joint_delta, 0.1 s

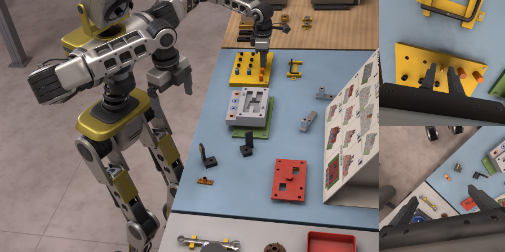R joints 129 30 -100 97 -55 96 -114, 391 -101 1189, 0 0 -100, 0 100 0, 110. L joints 111 110 -117 114 -99 87 -144, 259 496 923, -1 0 -100, 50 -87 0, 25. Torso joints 437. Base. Camera 1203 -818 2017, -56 52 -65, 75 65 -12

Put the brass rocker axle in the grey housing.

L500500501500500501500500 B500500500
